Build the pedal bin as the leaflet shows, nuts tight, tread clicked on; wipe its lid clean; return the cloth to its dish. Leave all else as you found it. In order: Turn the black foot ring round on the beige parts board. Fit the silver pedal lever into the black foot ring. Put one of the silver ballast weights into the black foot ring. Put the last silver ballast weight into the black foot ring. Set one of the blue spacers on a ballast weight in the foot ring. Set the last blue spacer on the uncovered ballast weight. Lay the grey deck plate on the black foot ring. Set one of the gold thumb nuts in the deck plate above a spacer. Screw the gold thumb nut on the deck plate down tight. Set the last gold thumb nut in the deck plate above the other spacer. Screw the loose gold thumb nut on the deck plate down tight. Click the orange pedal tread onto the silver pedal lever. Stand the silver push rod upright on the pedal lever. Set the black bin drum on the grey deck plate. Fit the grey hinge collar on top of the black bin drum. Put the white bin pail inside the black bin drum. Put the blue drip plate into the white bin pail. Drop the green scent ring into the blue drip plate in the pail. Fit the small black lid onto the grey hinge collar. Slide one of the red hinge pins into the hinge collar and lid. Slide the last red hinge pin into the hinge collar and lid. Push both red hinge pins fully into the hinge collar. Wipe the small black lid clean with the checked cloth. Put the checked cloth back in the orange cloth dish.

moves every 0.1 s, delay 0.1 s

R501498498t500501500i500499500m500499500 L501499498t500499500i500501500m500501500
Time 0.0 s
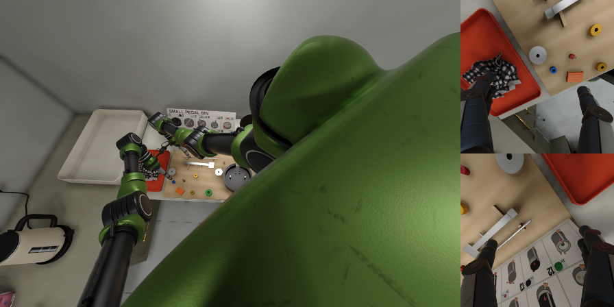C564 R422713363500600500421500561126t500425646i512574647m488574647e472627324 L403702324500600500580500439126t500575645i512426647m488426647e426621260 E447563

R493495501502503503500t500509500i500491500m500491500 L497496501503494502500t500491500i500509500m500509500
R481489505506508509500t500512500i500488500m500488500 L492491506508485504500t500488500i500512500m500512500
R472483504509518514500t500511500i500489500m500489500 L488488502511473504500t500489500i500511500m500511500
R469479500510527518500t500510499i500490499m500490499 L489487491511463503500t500489500i500511500m500511500
R470470494507538520500t500511500i500489500m500489500 L492486477509457500500t500489500i500511500m500511500
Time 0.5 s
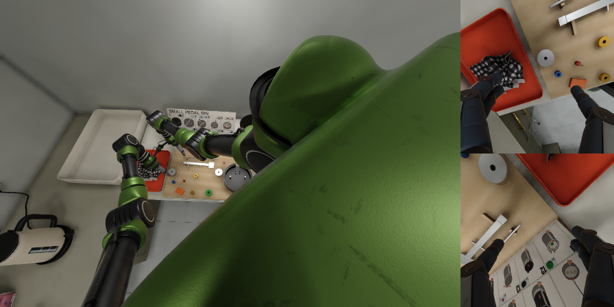C564 R416710364491599506428489569107t500437646i512561647m488561647e474629322 L400700325496600507589507454108t500563646i512438647m488438647e427626255 E447563

R471458490503546521500t500511500i500489500m500489500 L497483466507454498500t500489500i500511500m500511500
R477444488497550522500t500512500i500488500m500488500 L500476461505454495500t500489500i500511500m500511500
R484435487492550522500t500511500i500489500m500489500 L502468459504455493500t500489500i500511500m500511500
R496432485487546520500t500511500i500489500m500489500 L503460459503457492500t500489500i500511500m500511500
R509432482484541518500t500511500i500488500m500488500 L505452459502460492500t500489500i500511500m500511500
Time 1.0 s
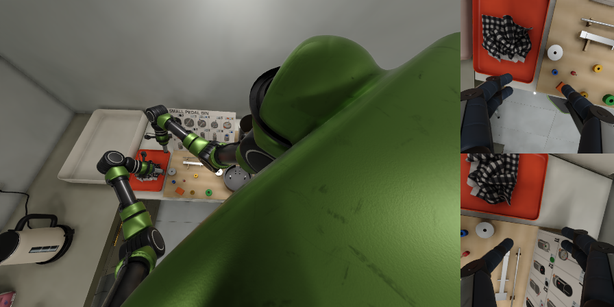C564 R405692362472594519486476596074t500454646i512545647m488545647e485639315 L399692314494599512599505514075t500547646i512455647m488455647e433642235 E447563

R520435479483535515500t500501500i500499500m500499500 L506448459501463493500t500493500i500506500m500506500
R528439477483530511500t500510498i500493499m500493499 L506446459500466494500t500491498i500507499m500507499
R533445476485526508500t500504500i500496500m500496500 L499451461501468496500t500497500i500504500m500504500
R537451477488524505500t500505500i500495500m500495500 L488458463503471498500t500491498i500507499m500507499
R538459484491523504500t500508499i500493499m500493499 L474469463505474500500t500480495i500516497m500516497
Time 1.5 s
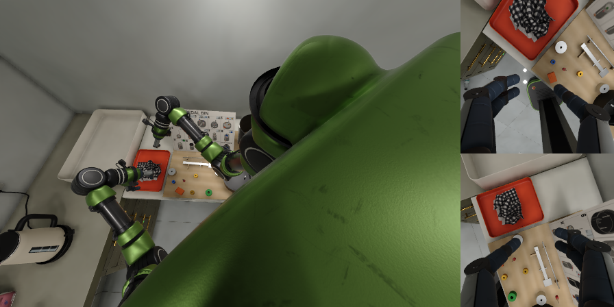C564 R413668354464592514533498595053t500465645i512535647m488535647e497647309 L400672298496599512581496559053t500535645i512465646m488465646e438649220 E447563

R537466495494522504500t500519495i500485497m500485497 L461480461506478502500t500494499i500505499m500505499
R536474510496521504500t500506499i500495499m500495499 L450487455507481503500t500505502i500497501m500497501
R538481525498520505500t500494501i500504501m500504501 L443490447507482505500
R544485538500519506500i500508502m500508502 L441491439508482506500i500495501m500495501
R553488546501520506500 L442491433507482507500
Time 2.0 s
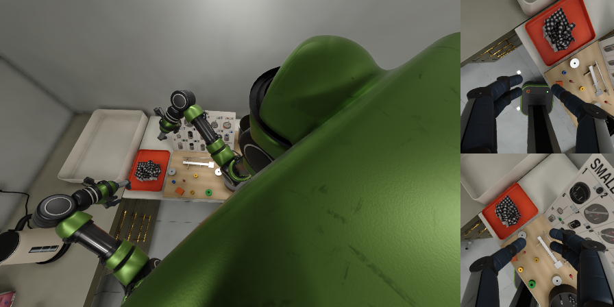C564 R427656356463591518558507581041t500471644i512529646m488529646e507650304 L382665282489598519561492579047t500532646i512468647m488468647e439651212 E447563

R562488550502521506500t500497501 L447490428507481508500
R569487551502522507500 L451489424506481509500
R573487548503523507500 L456488420506481510500
R577486545503524507500 L461488418505481510500
R580486539503524506500 L466488415505480510500
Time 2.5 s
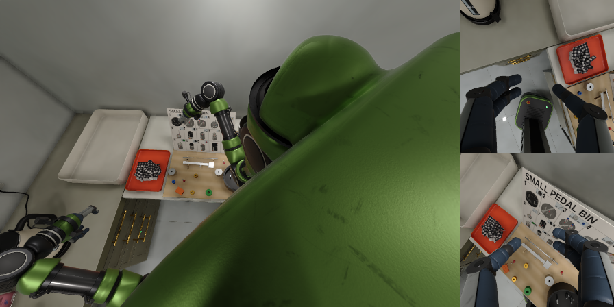C564 R452651376461587531578513562050t500466646i512533647m488533647e515652303 L362661254474594524540488591049t500534646i512467646m488467646e441652202 E447563

R582485535504524506500 L472487414504480511500
R580485528504523506500 L478486412503480511500
R576487522505522505500 L484485411502480512500
R568488516504519504500 L490485414501480511500
R558490511504517503500 L495486419500481511500
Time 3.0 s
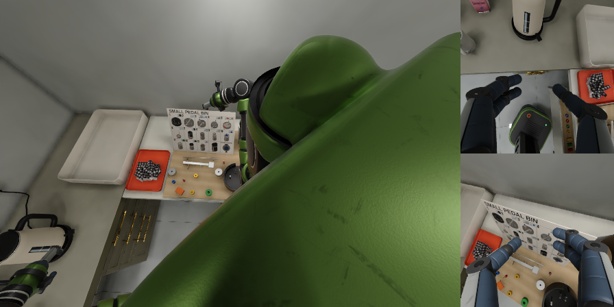C564 R482646389466582546592518536050t500466646i512533647m488533647e523653300 L351656220455587519517487598049t500534646i512467646m488467646e446653196 E447563

R546491508503513502500 L500487430500483509500
R534493505503510502500 L502489440499486508500
R522495503 L503491453499489506500
L503494465499492505500
R506499500 L502496478499494503500
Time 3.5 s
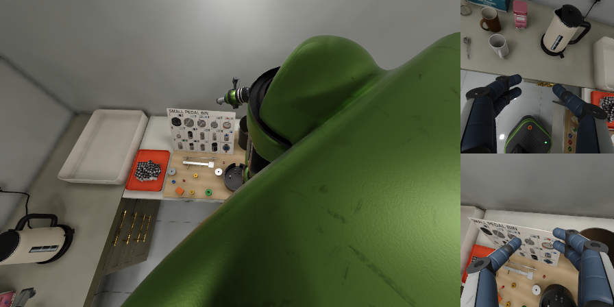C564 R497643392471579554595520522050t500466646i512533647m488533647e525653297 L350651195443581509498487599049t500534646i512467646m488467646e451654195 E447563

hold
L501498494
hold
hold
hold
hold
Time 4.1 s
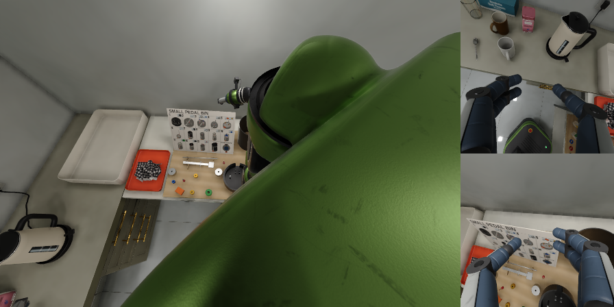C564 R498643392471579554596520522050t500466646i512533647m488533647e525653297 L351650191441580506494488599049t500534646i512467646m488467646e453654195 E447563

hold
R501499499
R502499499 L502499499
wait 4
B499500497
B497501490
R501499498 B494501480
B490502470
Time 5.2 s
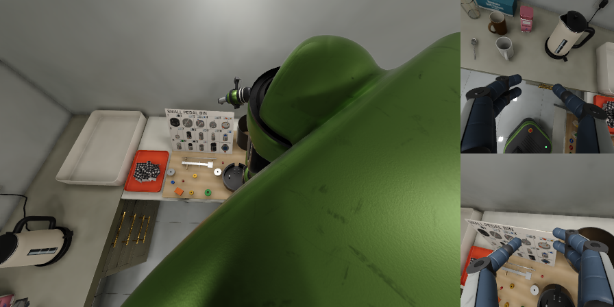C564 R499643392471579554596520522050t500466646i512533647m488533647e525653297 L351650191441580506494488599049t500534646i512467646m488467646e453654195 E448563

L502499498 B487503460
B484504451
B482504444
B479505437
B478506430
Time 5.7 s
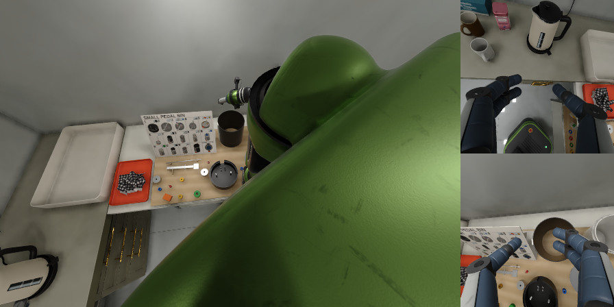C564 R499643392471579554596520522050t500466646i512533647m488533647e523653298 L351650190441580506494488599049t500534646i512467646m488467646e453654194 E447563

B476506425
B475506421
R501499499 B474507419
B474507418
B474507418
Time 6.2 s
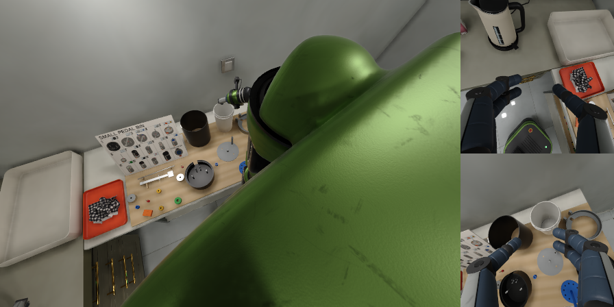C564 R498643392471579554595520522050t500466646i512533647m488533647e522653298 L351650190441580506494488599049t500534646i512467646m488467646e453654194 E447563

B474507419
B475507421
B477506426
B478505431
B480505437
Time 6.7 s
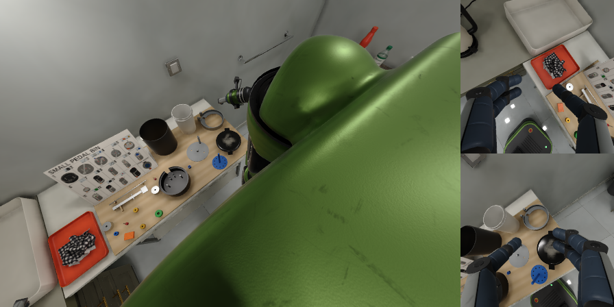C564 R498643392471579554595520522050t500466646i512533647m488533647e522653298 L351650191441580506494488599049t500534646i512467646m488467646e452654195 E447563

B482504444
B485504453
B488503462
B491502471
B494501481
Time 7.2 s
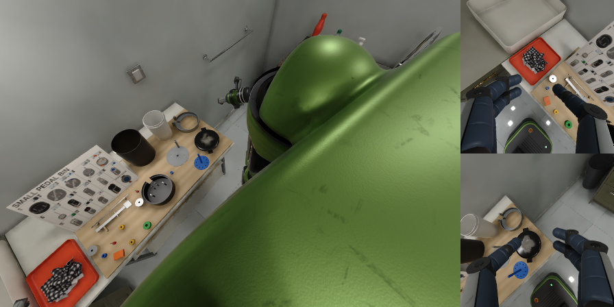C564 R498643392471579554595520522050t500466646i512533647m488533647e524653298 L350650191441580506494488599049t500534646i512467646m488467646e452654195 E447563

B497500491
hold
hold
hold
hold
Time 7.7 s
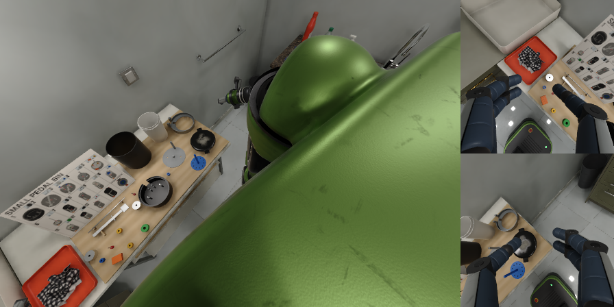C564 R498643392471579554596520522050t500466646i512533647m488533647e525653297 L351650191441580506494488599049t500534646i512467646m488467646e453654195 E447563

hold
hold
E513499
E539496
E574492
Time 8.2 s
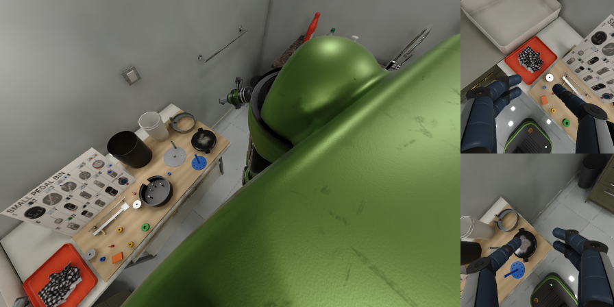C564 R502643392472579555596520520050t500466646i512533647m488533647e527653296 L350650194441580508497488599049t500534646i512467646m488467646e452654196 E449563

E606489
E628487
E635486
E627487
E604490
